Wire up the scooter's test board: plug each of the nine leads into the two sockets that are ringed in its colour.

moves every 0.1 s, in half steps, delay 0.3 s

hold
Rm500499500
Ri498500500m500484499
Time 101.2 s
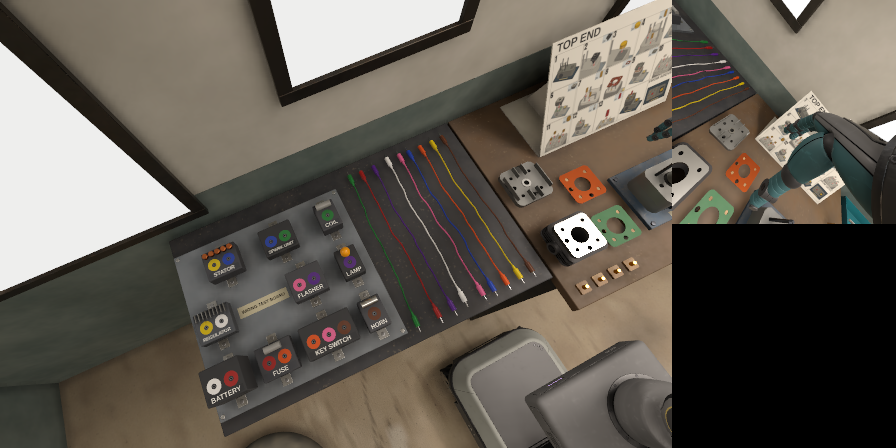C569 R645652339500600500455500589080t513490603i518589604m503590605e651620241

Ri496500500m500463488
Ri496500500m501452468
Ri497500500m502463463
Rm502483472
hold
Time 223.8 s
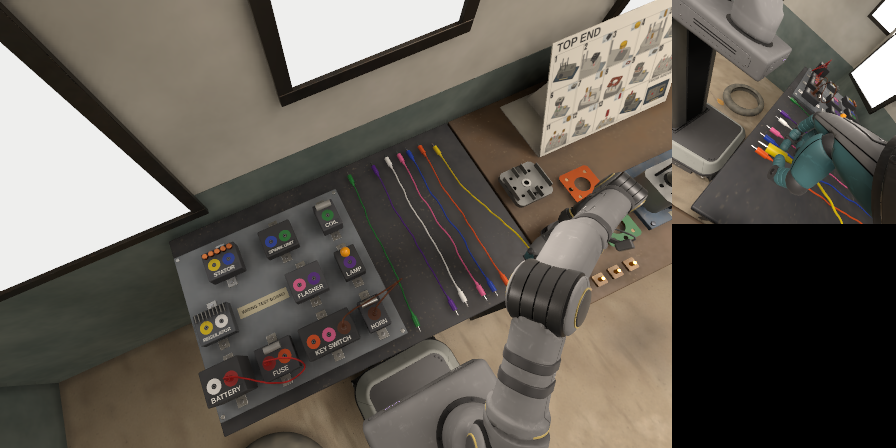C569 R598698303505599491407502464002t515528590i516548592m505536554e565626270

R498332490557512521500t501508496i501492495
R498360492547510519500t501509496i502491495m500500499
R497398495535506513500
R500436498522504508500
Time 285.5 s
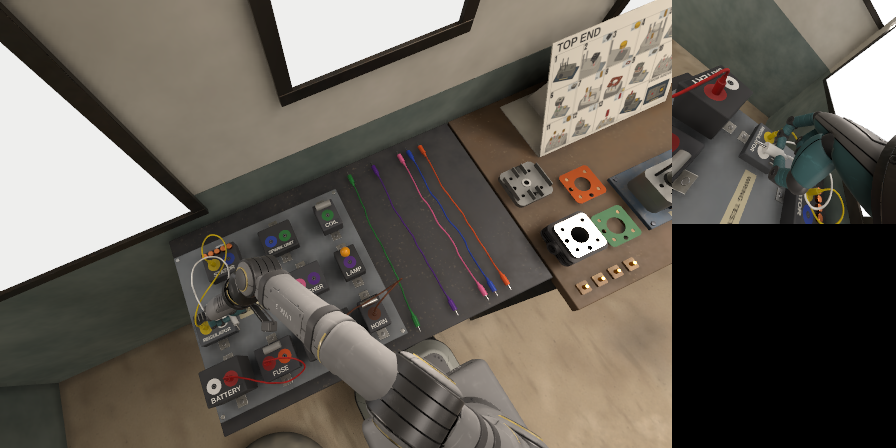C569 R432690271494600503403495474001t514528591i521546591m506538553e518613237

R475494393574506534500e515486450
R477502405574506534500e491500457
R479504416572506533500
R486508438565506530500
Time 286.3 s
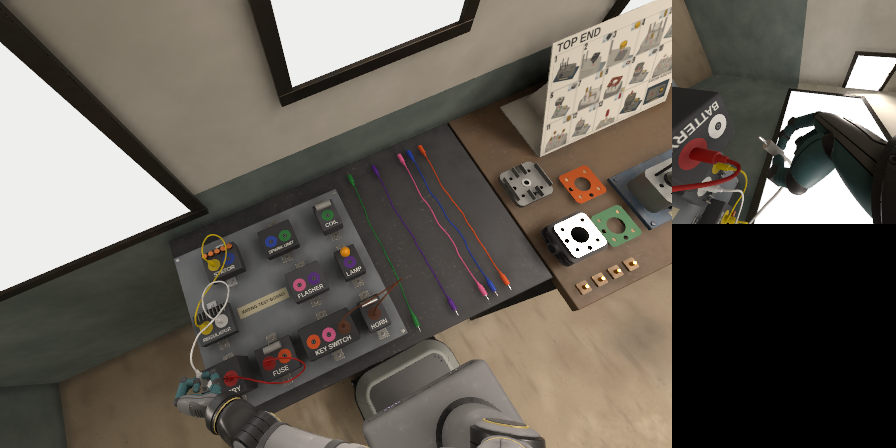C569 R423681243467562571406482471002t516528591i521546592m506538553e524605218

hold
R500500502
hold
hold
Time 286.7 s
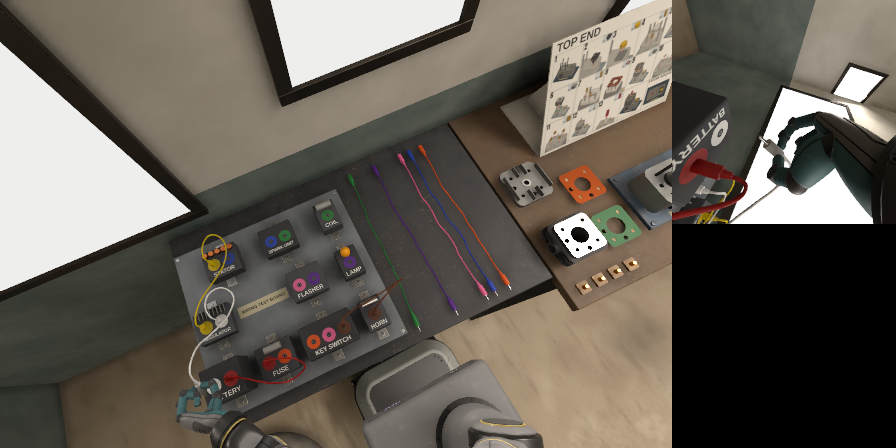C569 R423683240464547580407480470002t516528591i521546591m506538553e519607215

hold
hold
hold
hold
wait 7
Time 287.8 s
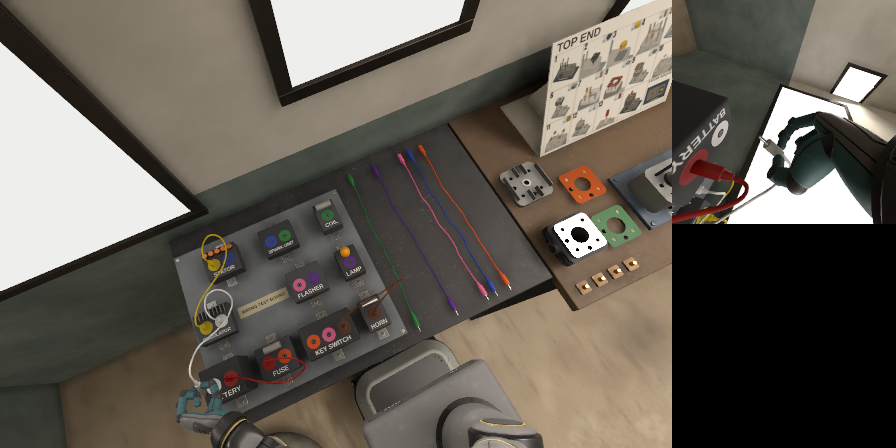C569 R423683240463546581407480470001t516528591i521546591m506538553e519608215

hold
R500502502505506495500
R500506500508514488500
R500512498514526479500
R499516496518536470500
R501522494524544465500
R501526494525546462500
R503528493522542465500
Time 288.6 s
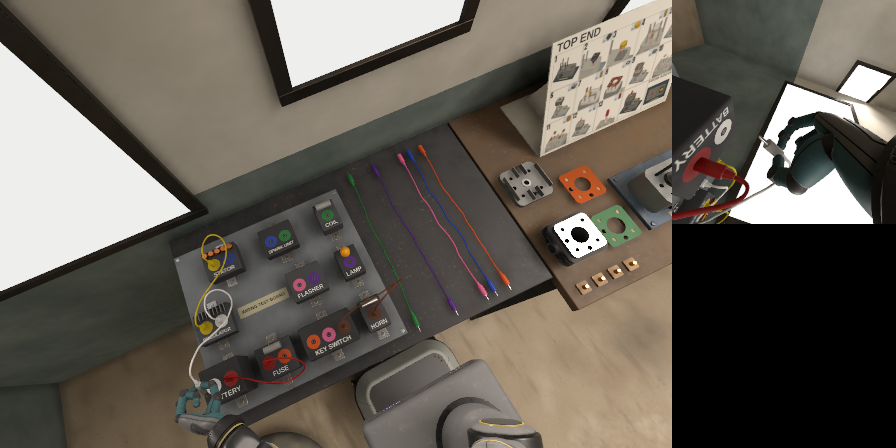C569 R423684240471545585404485475001t516528591i521546591m506538553e517609214

R503530495517536470500
R504526499510524480500
R504520499
R502510502
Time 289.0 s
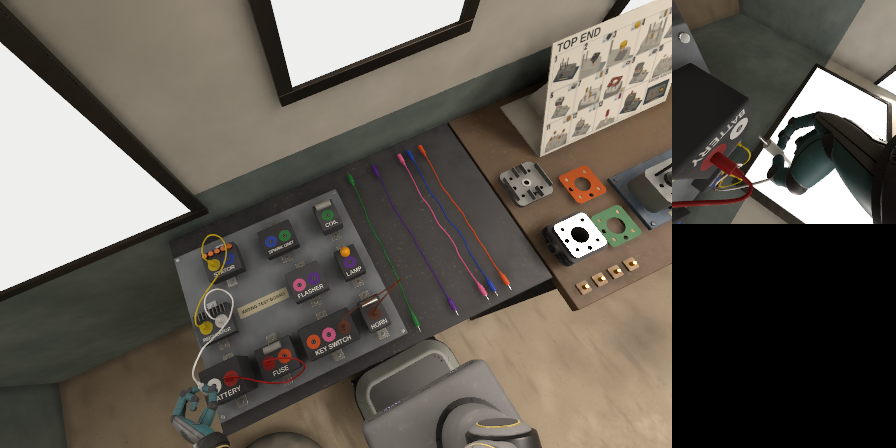C569 R423687239500535593400506498001t516528591i521546591m506538553e509617209

hold
hold
hold
hold
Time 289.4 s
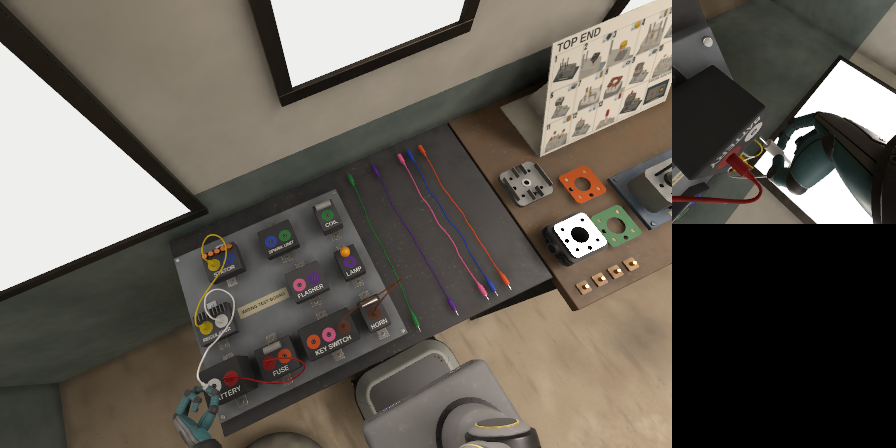C569 R424691239513531594402515509001t516528591i521546591m506538553e504622207

R502500502
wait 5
R500500502
R500504502
R500508502
R502510502
R502510502
R503508504
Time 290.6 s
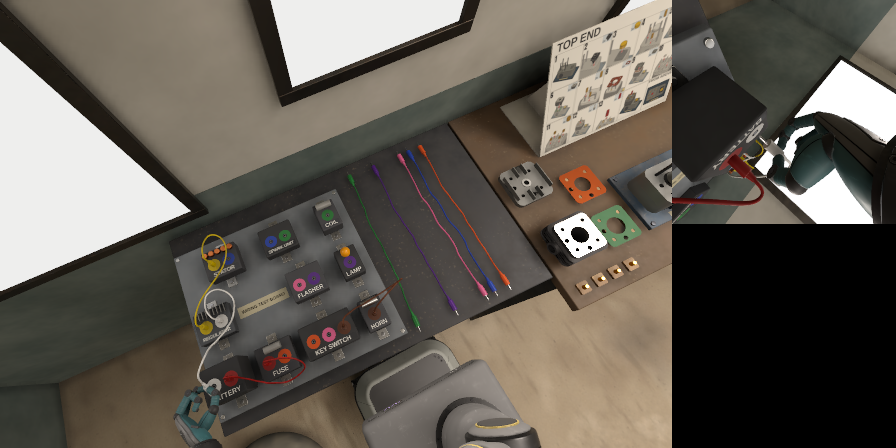C569 R424691239513531594402515509001t516528591i521546591m506538553e504622207

hold
hold
R500500502
hold
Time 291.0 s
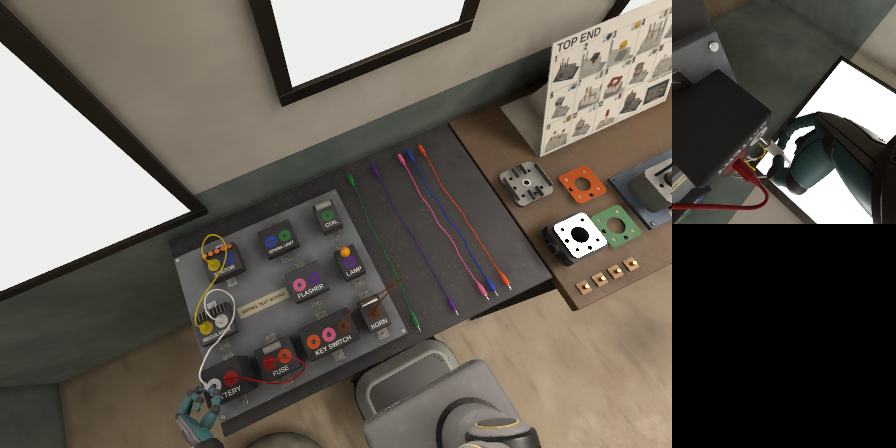C569 R424693239513531594401515509001t516528591i521546591m506538553e503623207

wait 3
R502494502
R502486502
R500472502
R503456504500502498500
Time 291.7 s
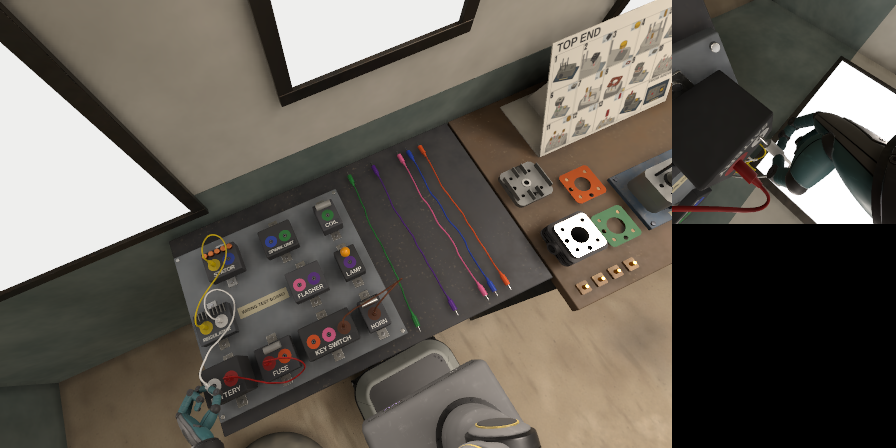C569 R424693239513531594402515509001t516528591i521546591m506538553e503623207

R509436504493504495500
R519422504484508491500
R536414505471512485500
R551414508457516480500
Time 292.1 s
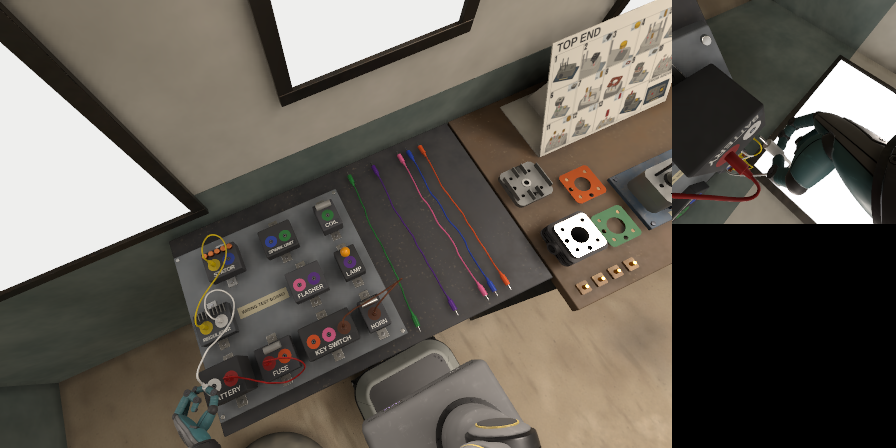C569 R424689239514531594402515509001t516528591i521546591m506538553e504622207

R566422515444518474500
R574434526434518474500
R577448538426516478500
R573462551421514483500
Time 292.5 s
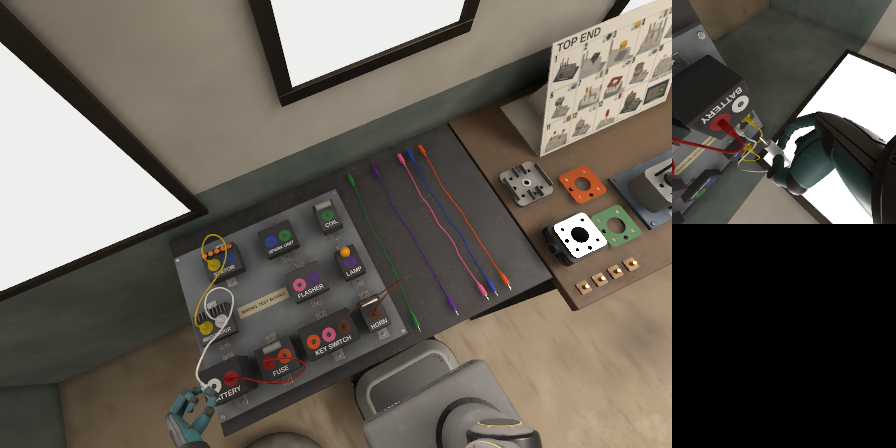C569 R430676240523544587404525513001t516528591i521546591m506538553e512613211

R567472562419510492500
R558482574418510498500
R547492582420508506500
R536504591421508512500
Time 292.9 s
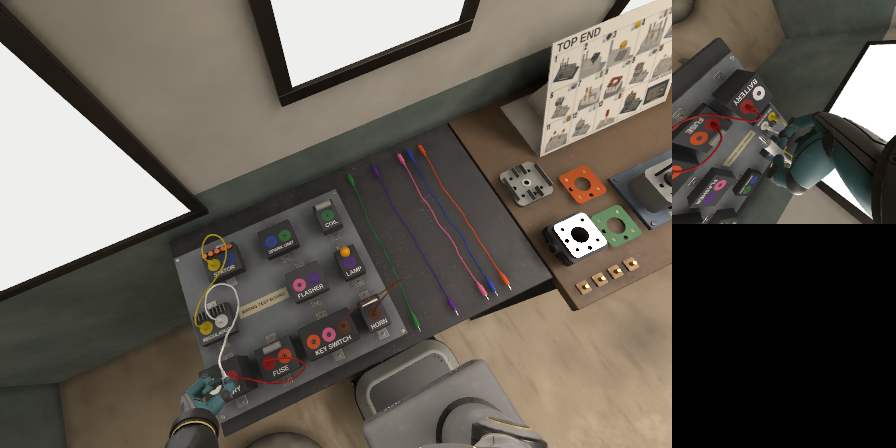C569 R443669245537570561409542507001t516528591i521546591m506538553e523605219

R523524593424508519500
R510548594429510524500
R499578590436510529500
R492604583443510530500
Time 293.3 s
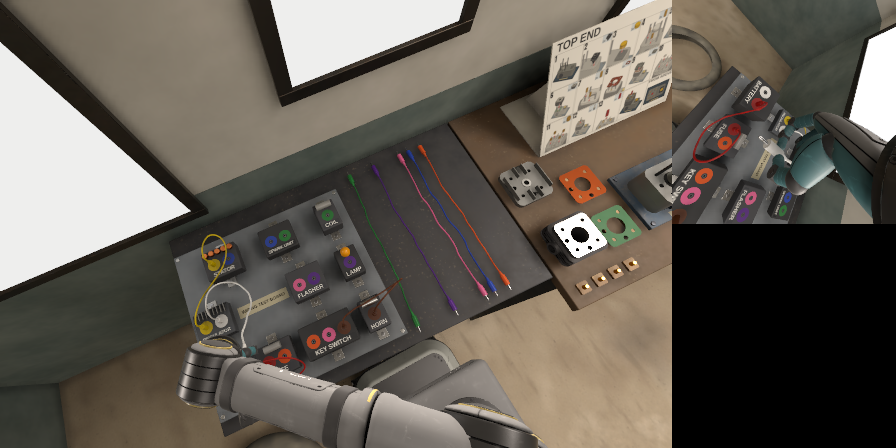C569 R450669256537590523409540493001t516528591i521546591m506538553e530603228

R485626570451510530500
R481642559459512529500
R479648547467512527500
R479648539474512523500
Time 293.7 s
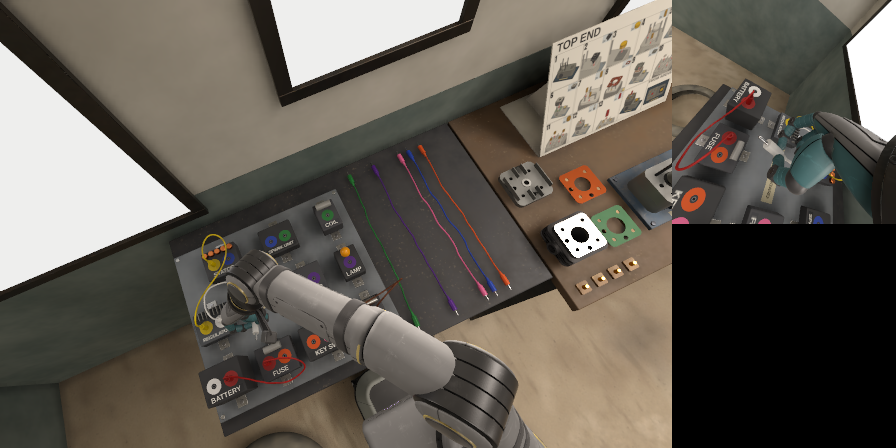C569 R449682269524596488404522486001t516528591i521546591m506538553e529609242

R481634528479510518500
R483614520485508515500
R490586512
R495562505
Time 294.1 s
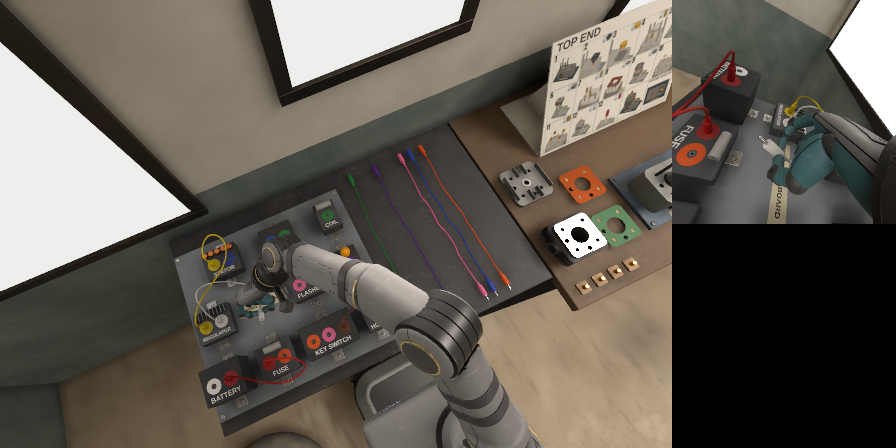C569 R445706276509594468401506490001t516528591i521546591m506538553e526623259

R498540502
R500524500
hold
hold
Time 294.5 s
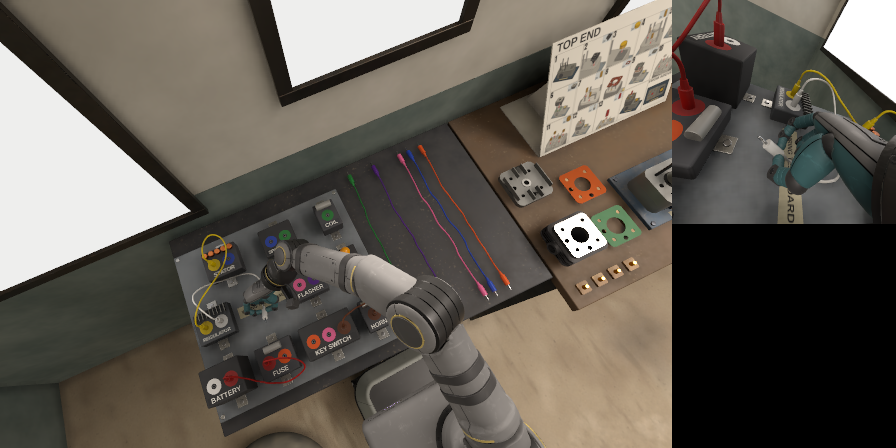C569 R443720278504593463400501492002t516528591i521546591m506538553e524635266

hold
hold
hold
Rt503508496
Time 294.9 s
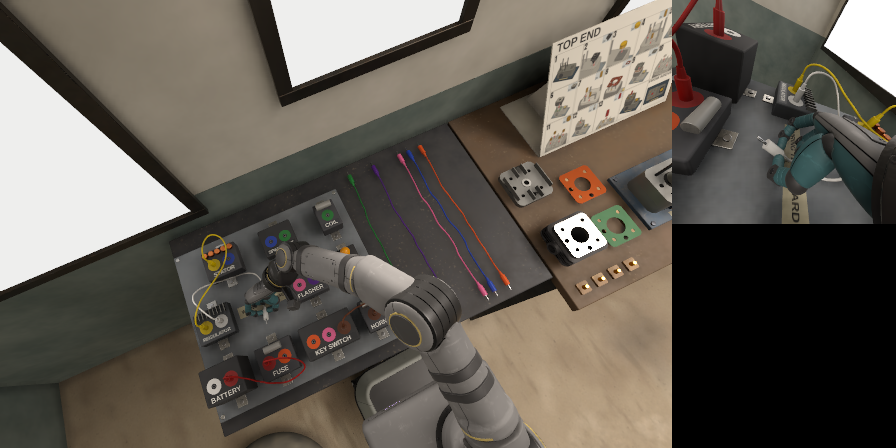C569 R443722278503593463400501492002t516528591i521546591m506538553e524637267

Rt501504499i497495497
Rt500499500i500501500
Ri501501500
Rt500498500i502502500
Rt500497500i501504500m500500501
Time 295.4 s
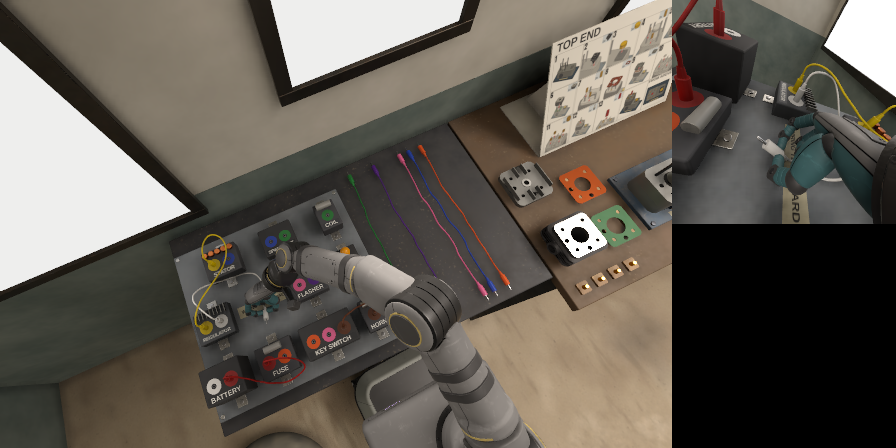C569 R443722278503593463400501492002t516527591i520546592m506538553e524637267

Rt499493500i500509500m500499504
Rt499495500i497509500m500499506
Rt499497500i495507500m500499506
Rt499500500i495503500m499500505
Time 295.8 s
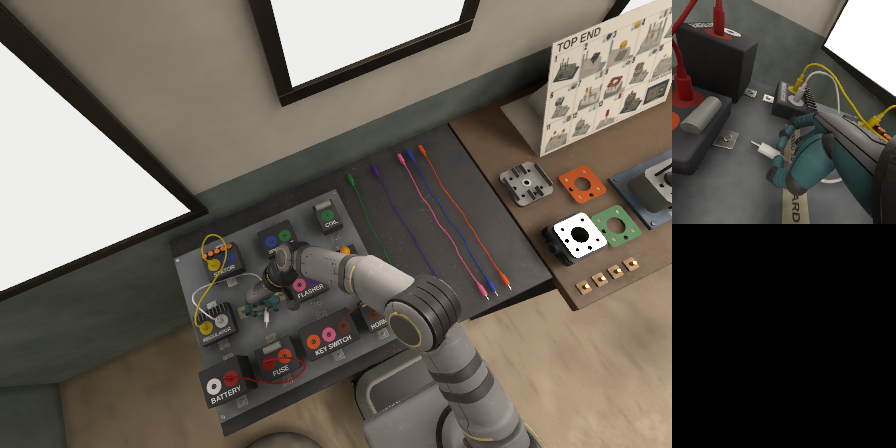C569 R443722278503593463400501492005t516526591i521548592m506538553e524637267

Rm499500504
R502498502i498500500
R502494502
R502486502i499500500
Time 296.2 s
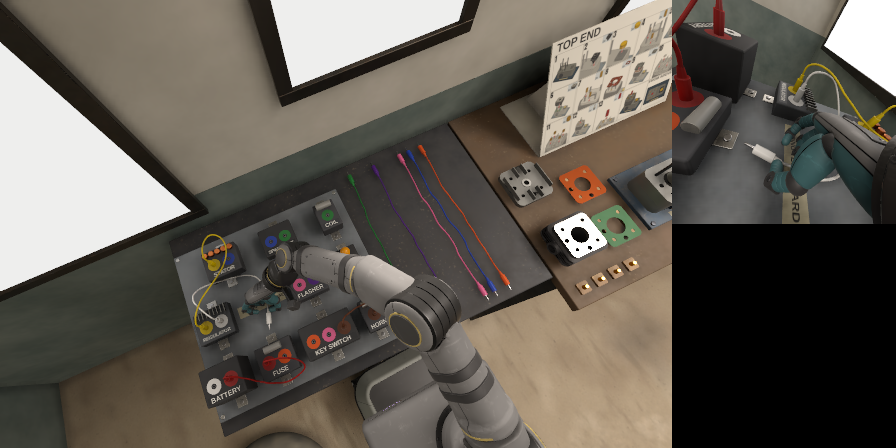C569 R443722278503593463400501492013t515521591i517557592m506537560e524637267

R502476500
R500464502
R499456506
R500454510
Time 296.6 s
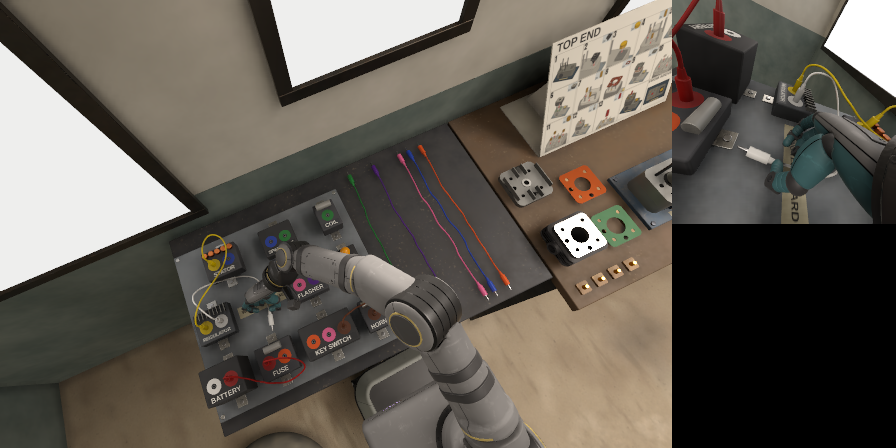C569 R443721278503593463400501492013t514521591i515557592m505537562e524636267

R500458508
R501468506
hold
hold
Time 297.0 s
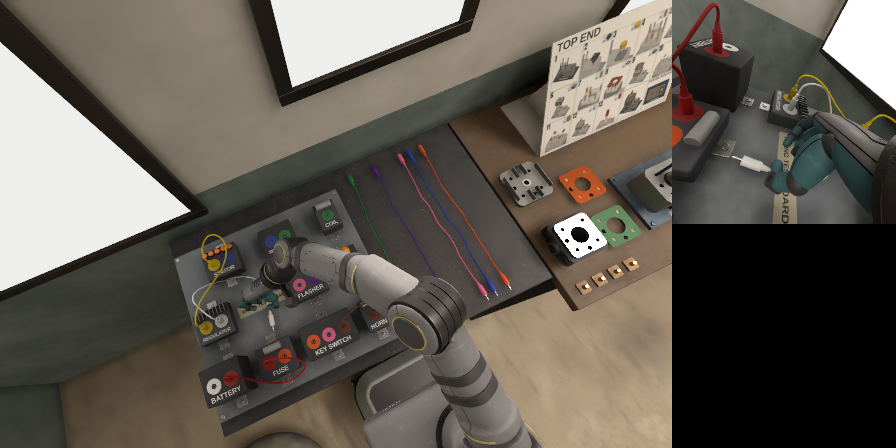C569 R443715279503593463400501492013t514521591i514557592m505537562e525633266

hold
hold
hold
hold
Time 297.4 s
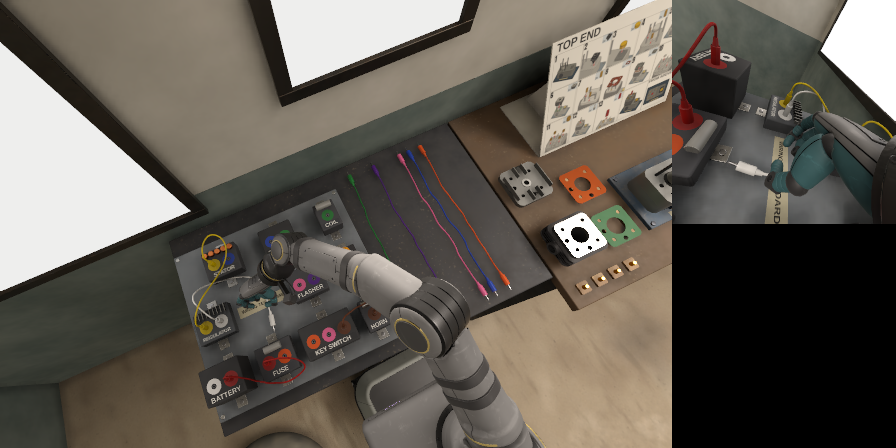C569 R443712279503593464400501492013t514521591i514557592m505537562e525631265

R498498498498494500500t500502500i500499500
R493498495498488500500t500503499i500497499
R482500489498478500500t500502500i500498500
R472502483500470500500t500502499i500498499
R467506478500464500500t501505498i501495498m500500498
R467508478500462502500t500499500i500499500m501500500
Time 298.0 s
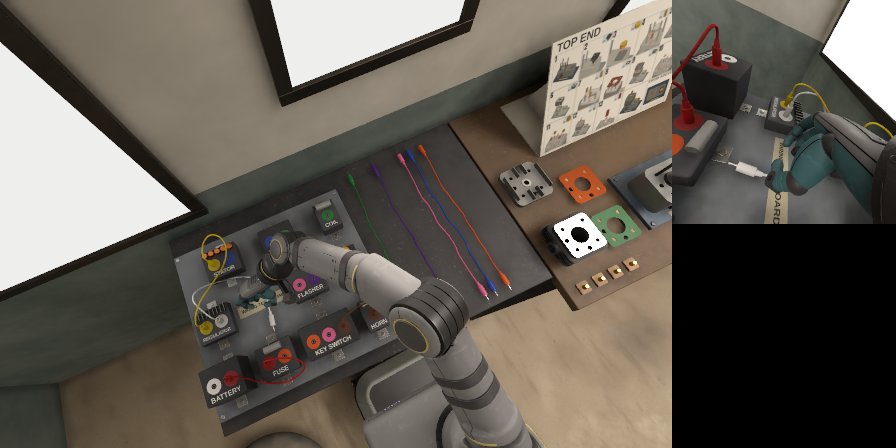C569 R442711279504593463401501490011t514523591i514556591m505537562e525632265

R474508481500468502500t500502499i500497499m500500499
R483508487500476500500t500498501i500502501m500500501
Rm500500501
hold
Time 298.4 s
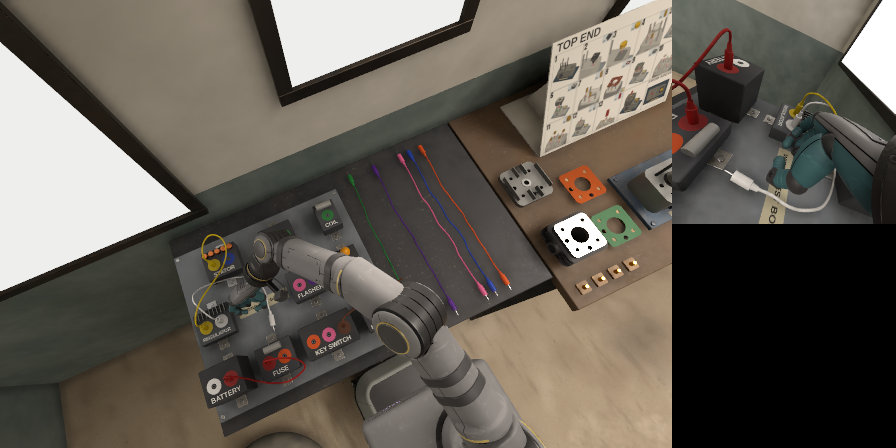C569 R438712276511593464404500472006t515526589i515553590m505537561e518640265

hold
R500500500
hold
hold
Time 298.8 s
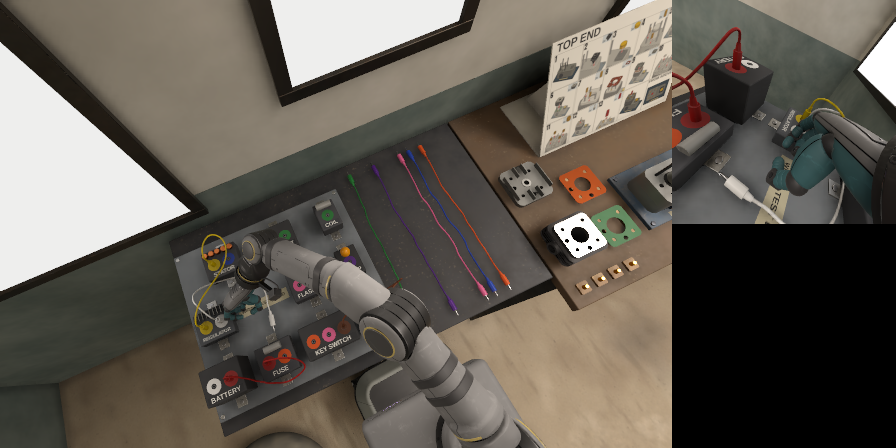C569 R435713274515593466407501462008t515525590i515555591m505537562e514645264

hold
R513502506498502500500
R527506511498506500500
R547514519500510502500
R558520523500514502500
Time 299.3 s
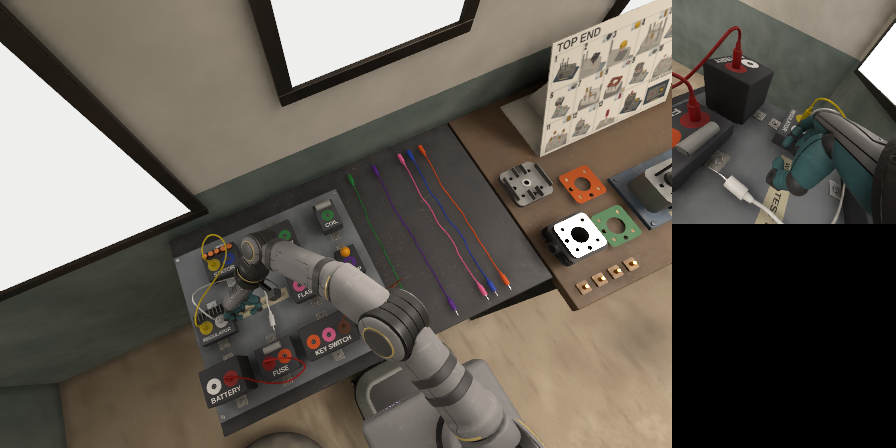C569 R435714274515593466407501462009t515524590i515555591m505537562e514645264

R555520522500512500500
R542516516500510500500
R524510509
R513506506
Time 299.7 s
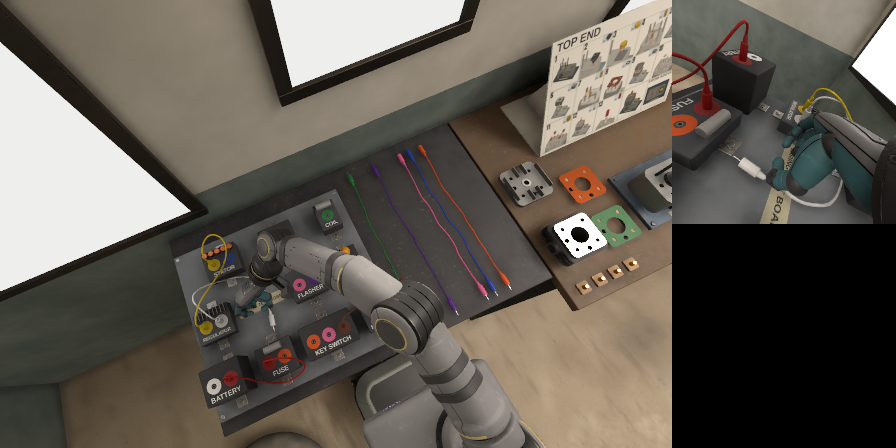C569 R442716277512593464405500467009t515524590i515555591m505537562e519642266

hold
hold
hold
hold
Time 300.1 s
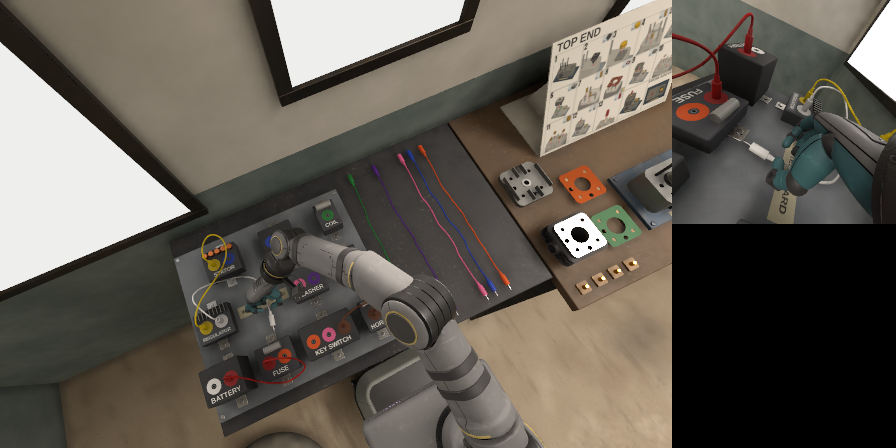C569 R446718279511593464404500470009t515524590i515555591m505537562e523639268

hold
R507504486
R511510473
R513520471
R509528476
R506528487
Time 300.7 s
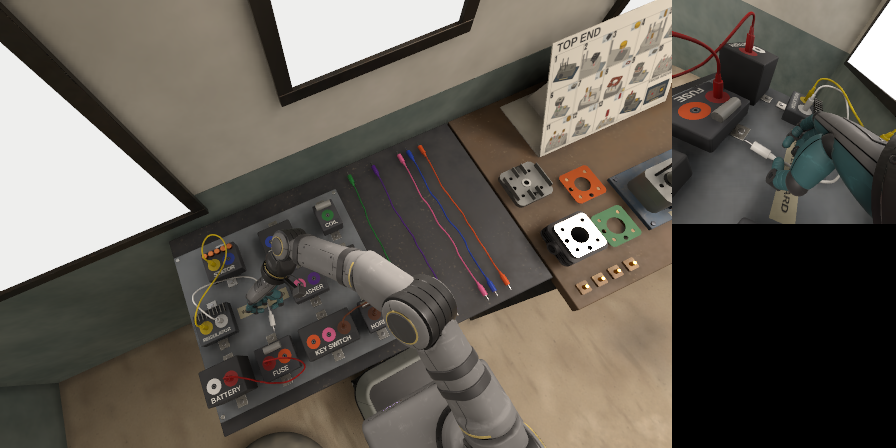C569 R447718278511593464404500470009t515524590i515555591m505537562e523639268

R503522493
hold
hold
hold
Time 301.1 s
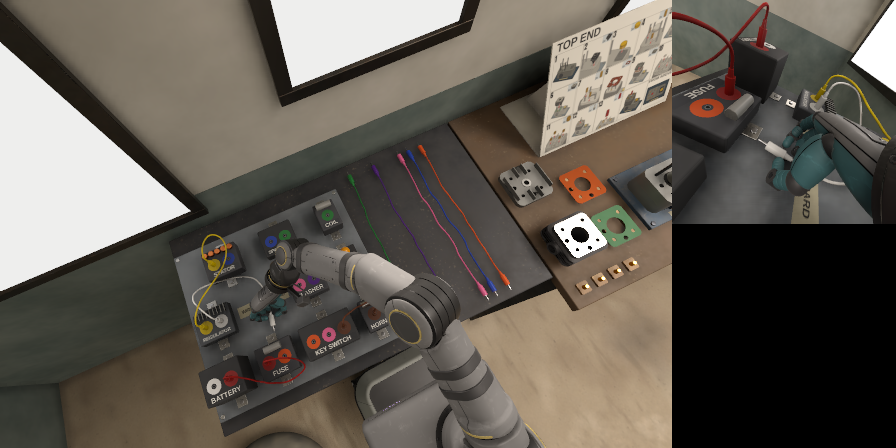C569 R448723274511593464404500470009t515524590i515555591m505537562e524638268

hold
hold
Rt500504501i500496501
hold
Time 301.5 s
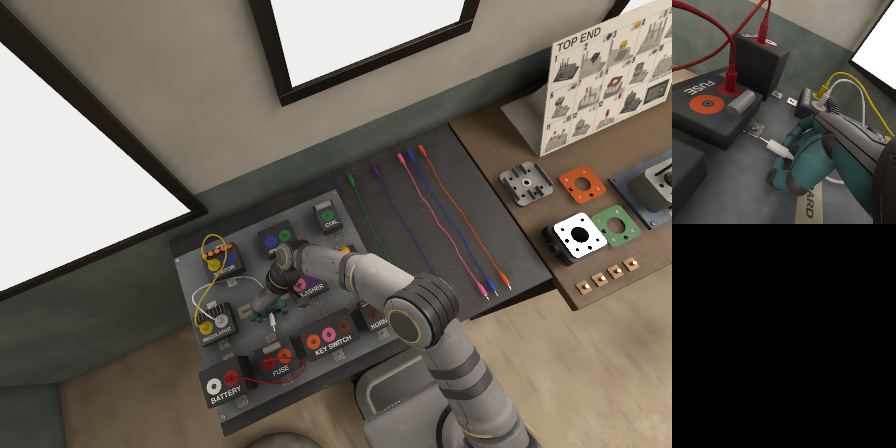C569 R448724274511593464404500470009t515524590i515555591m505537562e524639268

Rt500504500i500495500
Ri501495500
Ri501495500
Rt499498499i500499499
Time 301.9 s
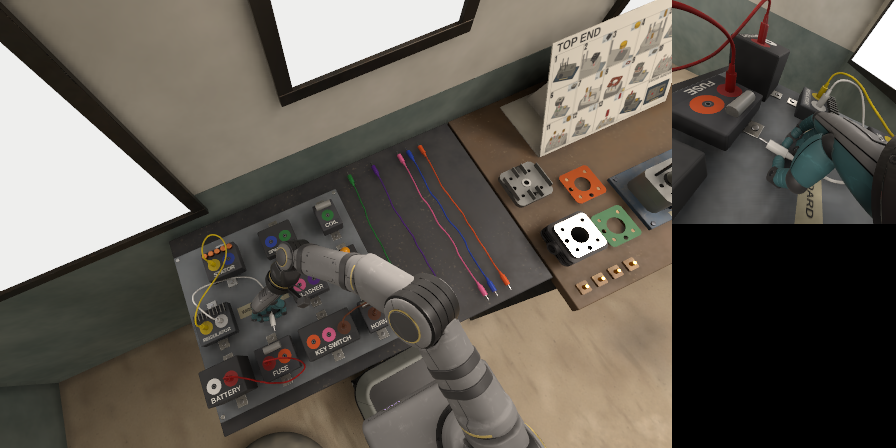C569 R448723274511593464404500470004t515527591i515552592m505537562e524639268

Rt500502498i500497497m500500498
Rt501506497i501494496m500500497
R502496500t501507497
R502488500t501505499i501496499m500500497
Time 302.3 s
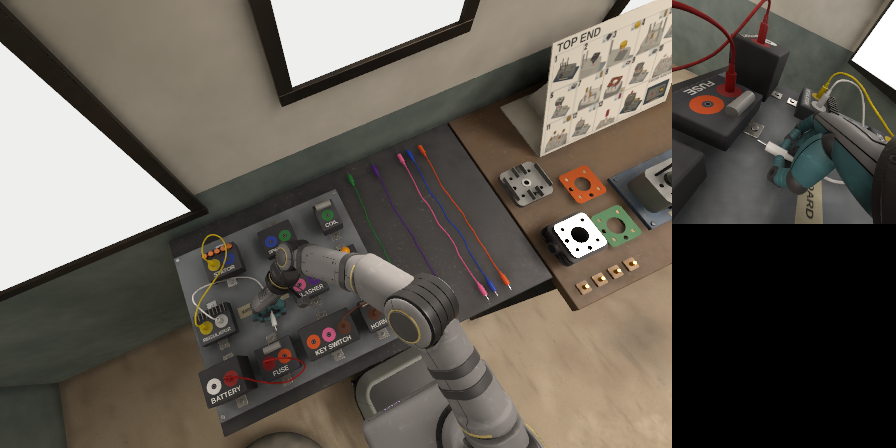C569 R448724274511593464404500470003t515527590i515549592m505537562e524639268

R500476500t500503500i500498500m500500497
R500466502
R500462502m500500497
R502460502t501504498i501496498
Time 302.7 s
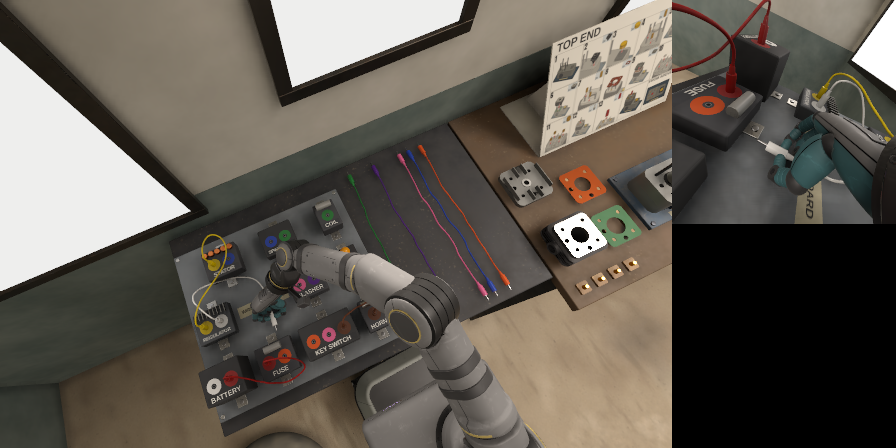C569 R448723274511593464404500470001t515528590i516548591m505537559e524639268

R502466500
hold
hold
hold
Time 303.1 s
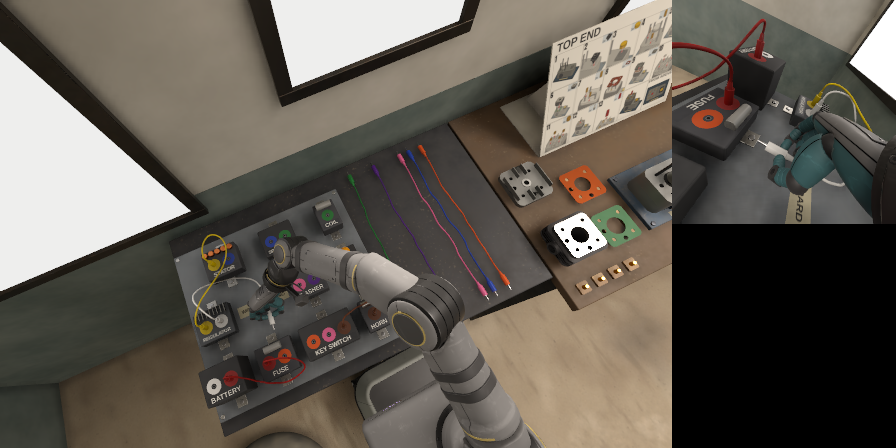C569 R448717274511593464404500470002t515528590i516548592m505537555e525636267

hold
R500484500504500497500
R497468496511500494500
R494436491522498487500
R488410482533496481500
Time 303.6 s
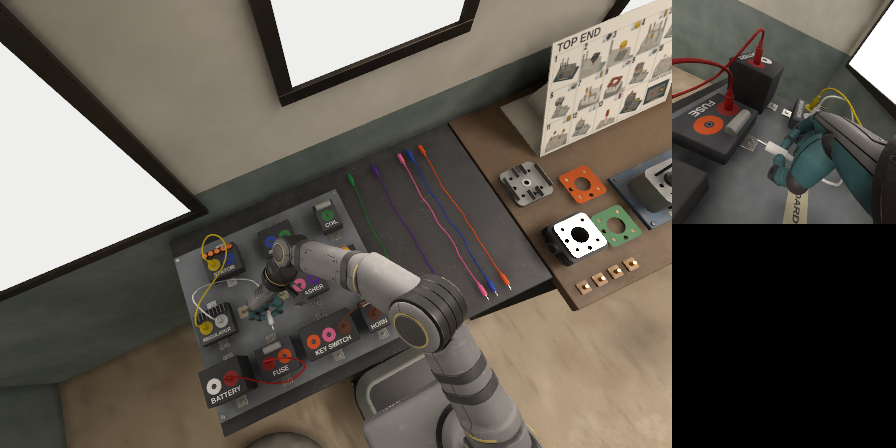C569 R448715274511593464404500470002t515528590i516548592m505537555e525634267

R480386473547494479500i500495498m500501499
R470376463559494478500t500505499
R462384451568494482500t501506498i501494497m500501498
R456402441573494488500i501493497
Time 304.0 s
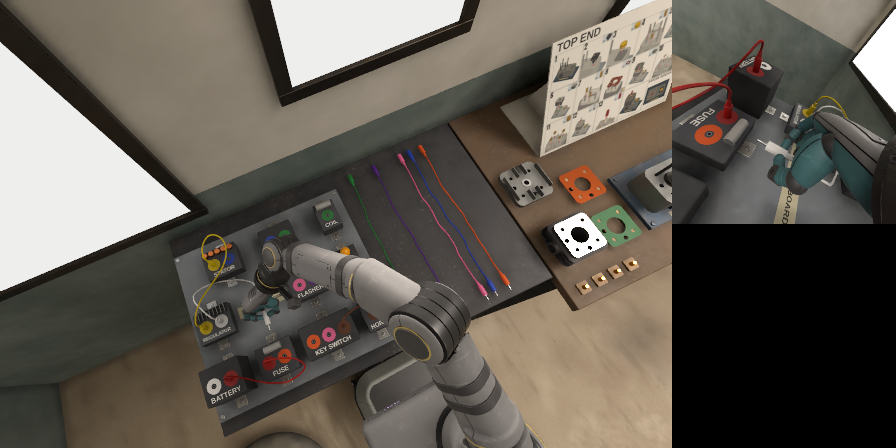C569 R447707273517595473405508470002t515528590i516548592m505537555e524627261

R450430432577492497500t501508496i501492496
R445456427576490505500t501507497i501493497
R440476422576488515500i502493496
R439490418574484522500t501508496i502492495
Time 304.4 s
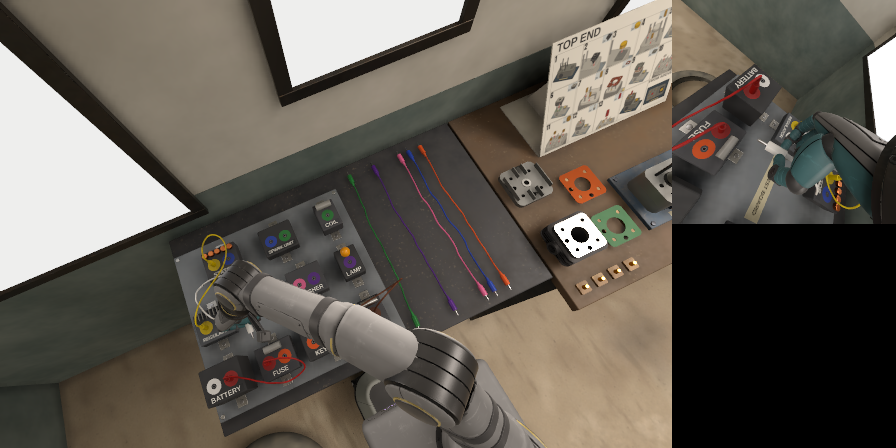C569 R442690267527596508408529473002t515528590i515548592m505538553e521614244

R439496416571480529500
R439500418568476533500t501509496
R444502423564470536500
R451506430558466537500
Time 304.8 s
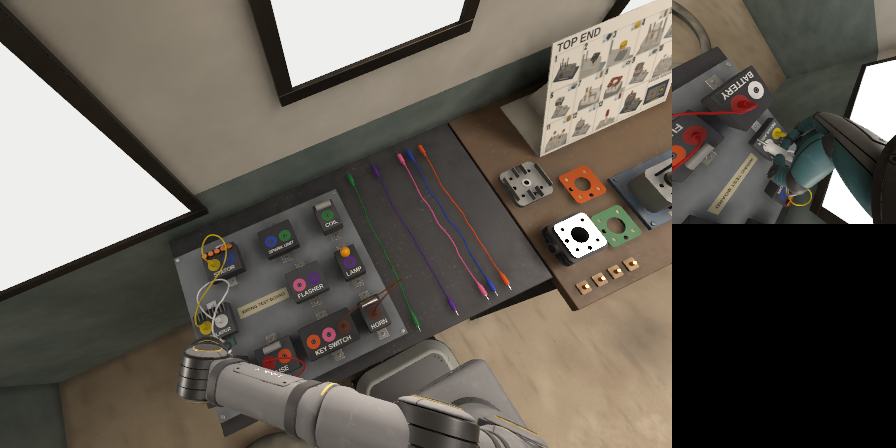C569 R432684257521585549408534482001t515528590i516547592m505538553e519609227

R462510444549466533500
R473514456538470529500
R484514471526478519500e493518442
R491512484515484513500t501506497i500494497
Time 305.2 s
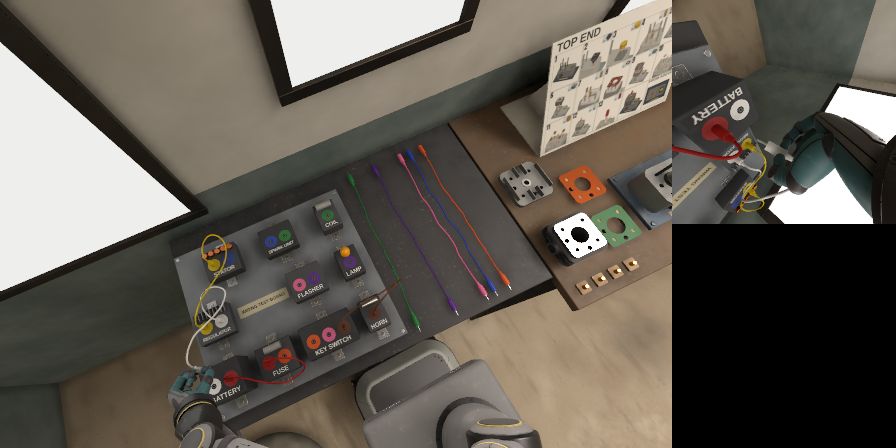C569 R422684246498563578405523479001t515529590i517547591m505538553e517609212

R496508493t501504499i500496499
R500504500503496504500
R500502502i500496498m500500501
hold
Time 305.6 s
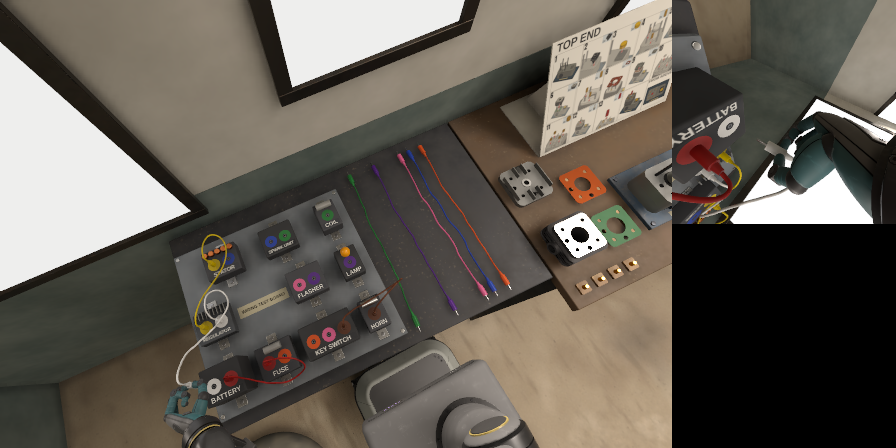C569 R418685240480547586406515469001t515529590i516547591m505538553e516612201

hold
hold
hold
R504500501502508502500
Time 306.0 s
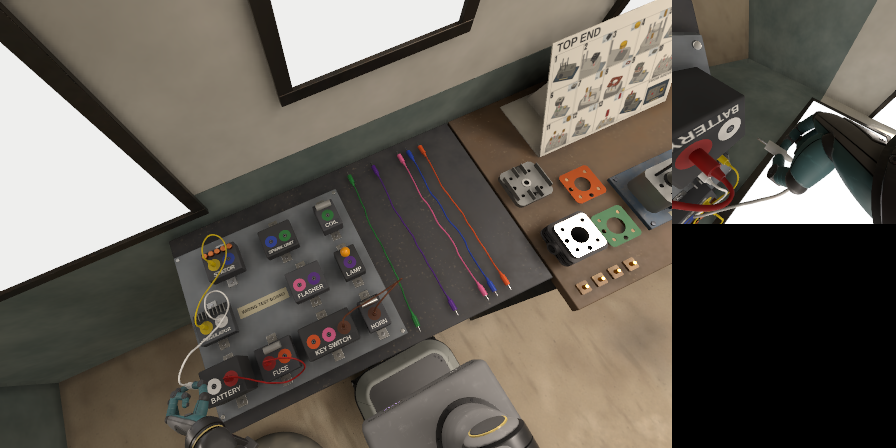C569 R418686240478546586406514468002t516528591i515548592m505538554e515612200

R508502500505518505500
R514506497509534513500
R520510496511548516500
R524514497514556520500
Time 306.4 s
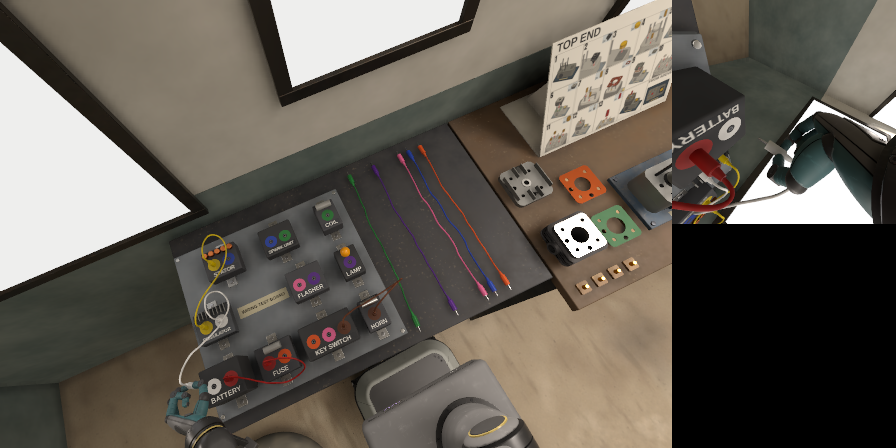C569 R418686240479545587406514470002t516528591i515548592m505538554e515613200

R524516497516556519500
R522522498513546516500
R516526499510534510500
R510526500
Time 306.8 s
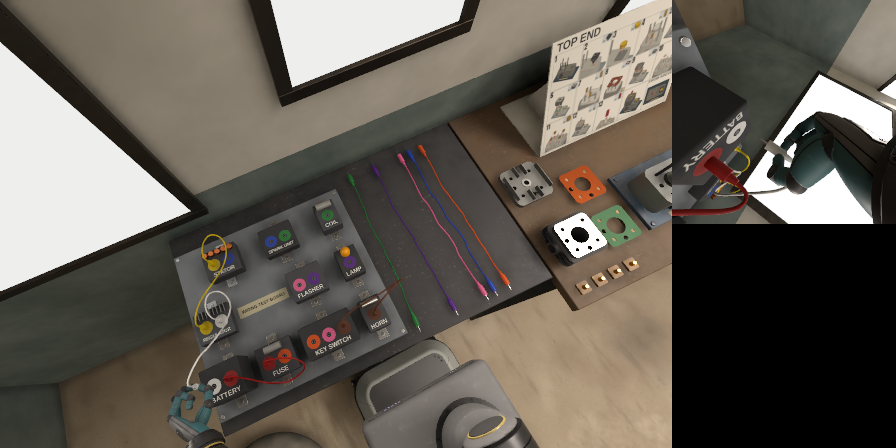C569 R421688239498538592400506495002t516528591i515548592m505538554e512617196

R506524501
R503520504
R500514502
hold
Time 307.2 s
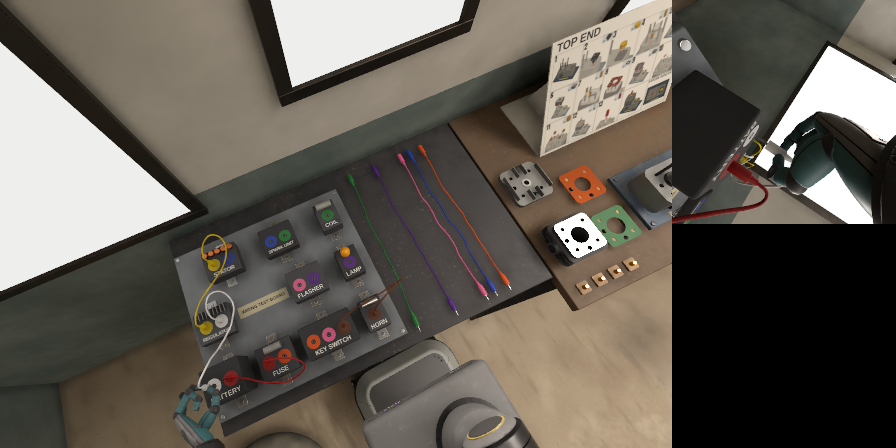C569 R424692239513534593401500514002t516528591i515548592m505538554e507625192

hold
hold
hold
hold
